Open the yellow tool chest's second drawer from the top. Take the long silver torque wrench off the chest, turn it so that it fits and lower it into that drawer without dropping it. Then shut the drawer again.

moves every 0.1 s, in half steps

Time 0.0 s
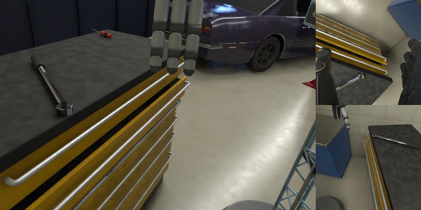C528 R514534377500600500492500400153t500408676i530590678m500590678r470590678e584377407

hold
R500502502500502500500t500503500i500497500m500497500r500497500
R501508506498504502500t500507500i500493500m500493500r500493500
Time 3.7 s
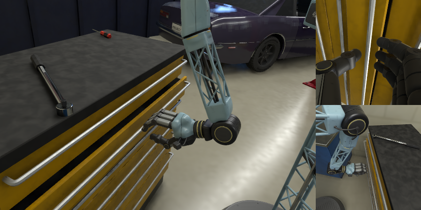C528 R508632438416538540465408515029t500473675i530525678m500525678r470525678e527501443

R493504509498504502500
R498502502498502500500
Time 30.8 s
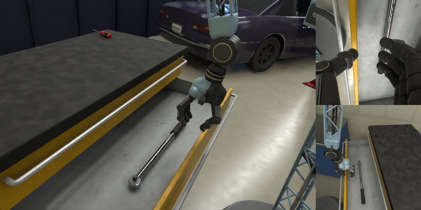C528 R548614430483598508412482544043t500466676i530531678m500532678r470532678e535433441

R604508451505500507500
R602510451505500509500
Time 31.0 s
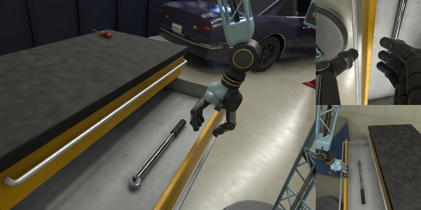C528 R558615425481598510413478544043t500466676i530531678m500532678r470532678e533440438

R600518451505500509500
R585536459503500510500
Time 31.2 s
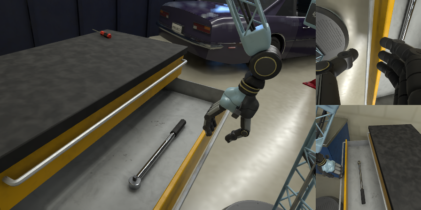C528 R569616420477597512413474543043t500466676i530531678m500532678r470532678e529449432

R570554466503500508500
R549572477503500508500
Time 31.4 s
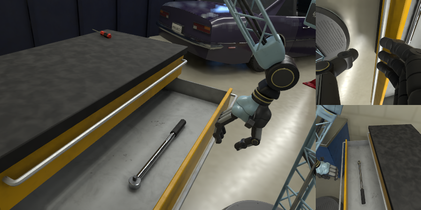C528 R576621416474596513414471543043t500466676i530531678m500532678r470532678e527463427

R530588486503500508500
R513596492503500510500
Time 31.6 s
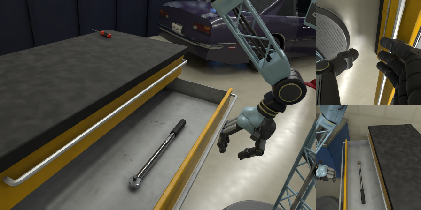C528 R579630414472595514415468543043t500466676i530531678m500532678r470532678e525477422

R504594499505500507500e505616477
R495580505505498507500e505588489
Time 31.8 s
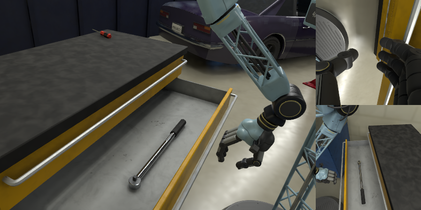C528 R580640414469594516416465542043t500466676i530531678m500532678r470532678e526489420

R483558509e504550499
R472536514
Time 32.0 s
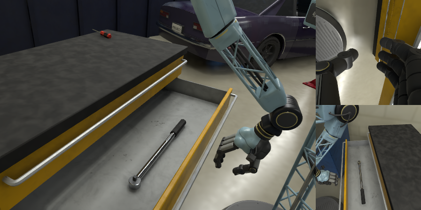C528 R579647415467593517417463541043t500466676i530531678m500532678r470532678e526496419

R462518518
R456508520
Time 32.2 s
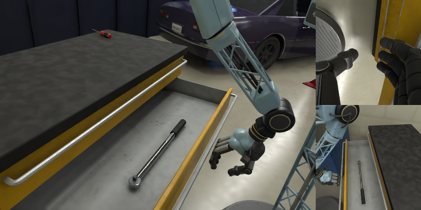C528 R575649417467593517417463541043t500466676i530531678m500532678r470532678e526495421

R453500523
R443500528
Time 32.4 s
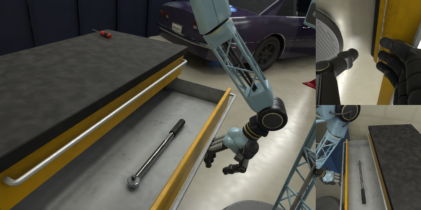C528 R570649419467593517417463541042t500466676i530531678m500531678r470531678e526492423

R427500537
R415498543
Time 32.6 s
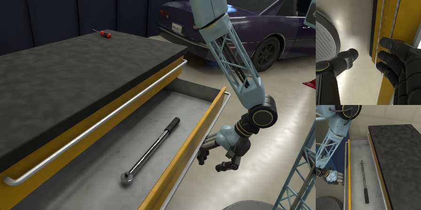C528 R564650422466593517417462541042t500466676i530531678m500531678r470530678e525488426

R408498546
R406498546r500502500
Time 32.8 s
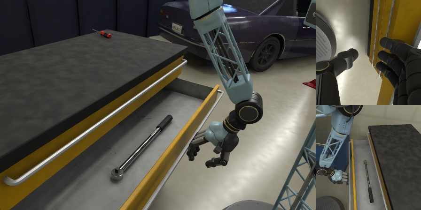C528 R555650427467593517417463541042t500466676i530531678m500531678r470530678e525483429

R402498547
R404498546
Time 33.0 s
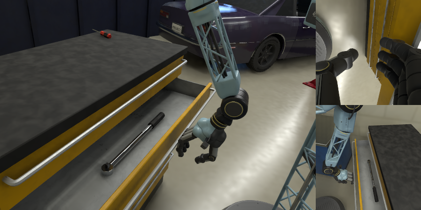C528 R545650432467593517417463541042t500466676i530531678m500531678r470530678e525478433

R404498548
R406496546r500503501
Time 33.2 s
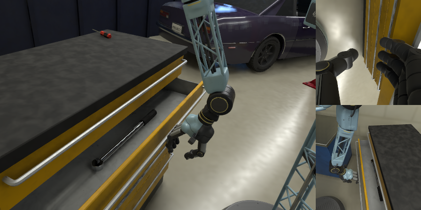C528 R538650435467593517417463541042t500466676i530531678m500531678r470531678e526474436

R404498546m500502500
R407498544
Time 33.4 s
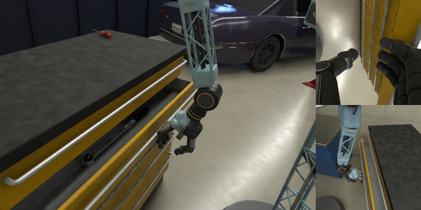C528 R526650441467593517417463541042t500466676i530531678m500531678r470531678e526472438

R413498541
R427498537500500500500
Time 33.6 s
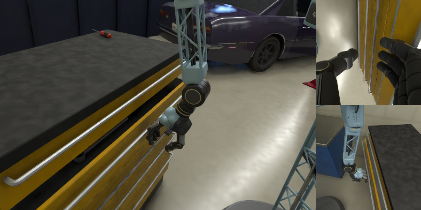C528 R516649446467593517417463541043t500466676i530531678m500532678r470532679e526470440

R443498528m500501501
R458498520r500501500
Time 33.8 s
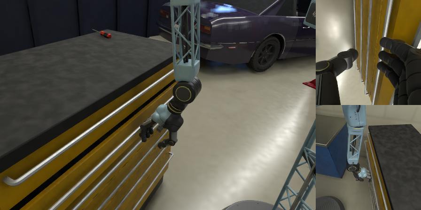C528 R510649449467593517417463541043t500466676i530531678m500532678r470533679e526469441

R468498515r500500499
R473500512m500499500
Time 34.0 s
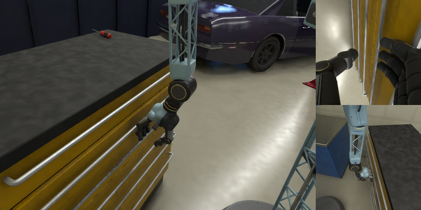C528 R507649451467593517417463541044t500466676i530531678m500533679r470532678e526469441

R479500511r500500499
R487500508m500499499
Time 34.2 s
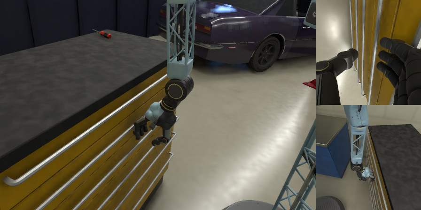C528 R505649452467593517417463541043t500466676i530531678m500532679r470530677e526469441

Rr500501501
Rr500503501
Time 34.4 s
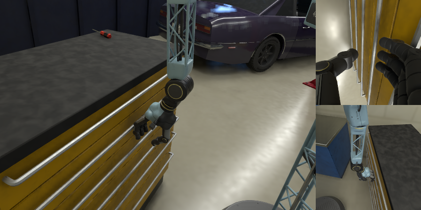C528 R504649452466593517417462541040t500466676i530530678m500529678r470529677e526469441

R492500503498500500500i500502500r500504501
Rm500503500r500505501
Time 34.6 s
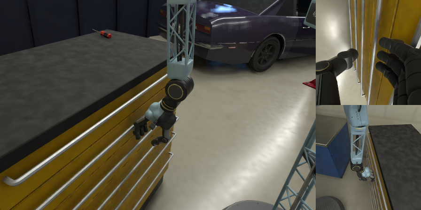C528 R504649452466592517417462541040t500466676i530530678m500529677r470529678e526469441

Ri500503501m500504501
R496498503i500504501r500506501
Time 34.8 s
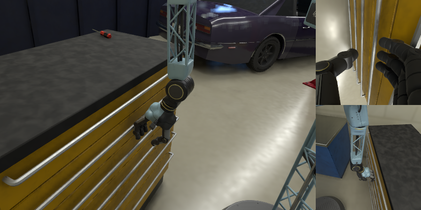C528 R504649452466592517417461541040t500466676i530529678m500529677r470529678e526469442

R504496499m500505501
R515494494i500504500m500505501r500506501
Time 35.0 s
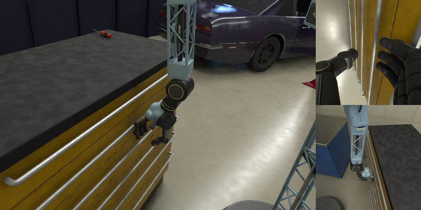C528 R505649452466592517417462541042t500466676i530531678m500531678r470531678e526469442

R534492483
R553486474i500499500m500500499r500501500
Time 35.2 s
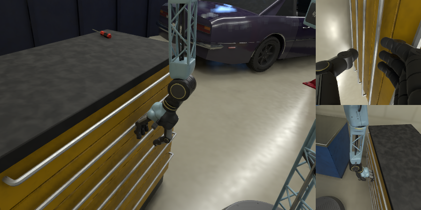C528 R507648450466593517417462541045t500466676i530534678m500534679r470535679e527468442

R568474466m500498500r500498500
R574462465i500498500r500497499
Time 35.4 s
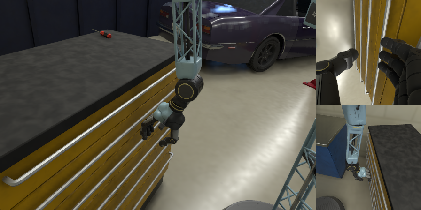C528 R514646447466593516417462541044t500466676i530533678m500533678r470534679e527466441

R574450465
R562446471m500499500e506454489
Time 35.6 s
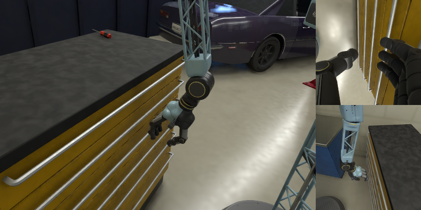C528 R522641443466593516417462541043t500466676i530532678m500532679r470532678e527462439

R549450477e507458491
R536462483e505466493
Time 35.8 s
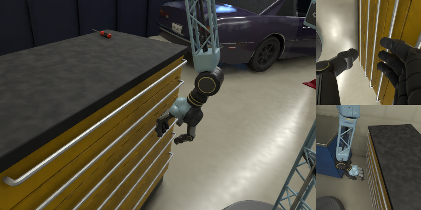C528 R527635441466593516417462541043t500466676i530532678m500532678r470532678e528458438

R523476489
R511488494
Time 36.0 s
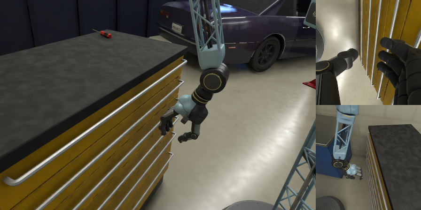C528 R530632439466593516417462541043t500466676i530532678m500532678r470532678e528455438

hold
R502498500
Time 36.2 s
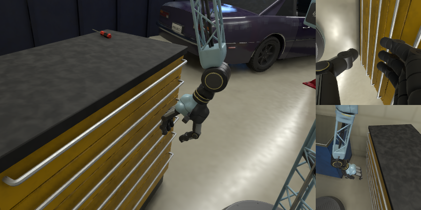C528 R530632439466593516417462541043t500466676i530532678m500532678r470532678e528455438

hold
R500500500
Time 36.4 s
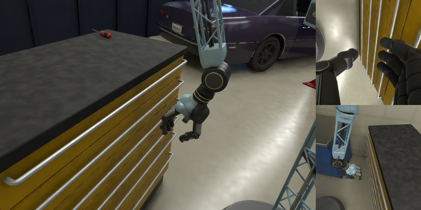C528 R530632439466593516417462541043t500466676i530532678m500532678r470532678e528455438

hold
hold
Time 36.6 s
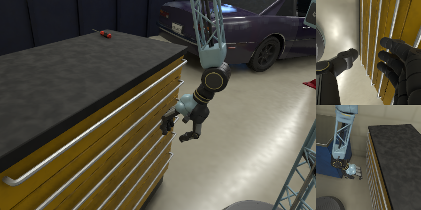C528 R530632439466593516417462541043t500466676i530532678m500532678r470532678e528455438

hold
hold
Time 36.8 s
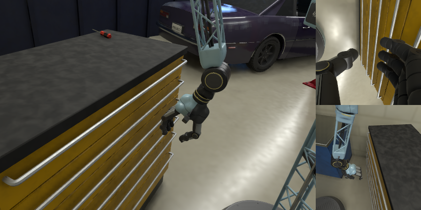C528 R530632439466593516417463541043t500466676i530532678m500532678r470532678e528455438

hold
hold
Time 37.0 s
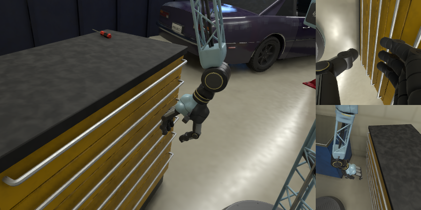C528 R530632439466593516417463541043t500466676i530532678m500532678r470532678e528455438

done
